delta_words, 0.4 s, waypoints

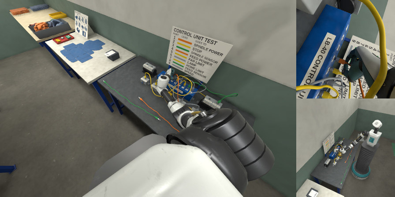R 242 602 661, 89 36 28, -30 0 95, 0, tips 17 39 104, 19 54 106, 6 44 70, -10 40 62, -21 40 56. Base. Head -33 55. Camera 730, 0 82 57, 100 0 0

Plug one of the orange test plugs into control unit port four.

R left 1 down 13 near 1 tipaway 0t504521486i505480485m500500495r500500496l500500497
